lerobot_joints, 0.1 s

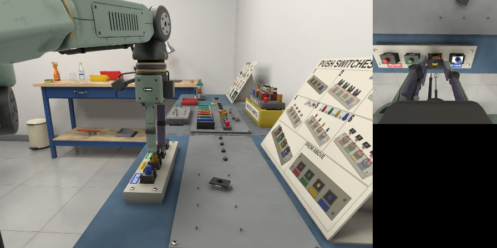R joints 73 106 -69 127 -64 97 -107, 571 -34 75, 0 0 -100, -26 -97 0, 37. Torso joints 592. Base. Camera 541 -551 246, 19 95 -25, 98 -20 0
{"j1.pos": 73.4, "j2.pos": 106.3, "j3.pos": -68.6, "j4.pos": 126.8, "j5.pos": -64.1, "j6.pos": 96.6, "j7.pos": -106.8, "grip.pos": 31, "t1.pos": 591.5, "forward.pos": 0.0, "left.pos": 0.0, "turn_left.pos": 0.0}

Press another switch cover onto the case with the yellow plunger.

{"j1.pos": 73.3, "j2.pos": 106.3, "j3.pos": -68.7, "j4.pos": 126.7, "j5.pos": -64.2, "j6.pos": 96.6, "j7.pos": -106.8, "grip.pos": 20, "t1.pos": 591.5, "forward.pos": -0.1, "left.pos": -0.2, "turn_left.pos": 0.0}
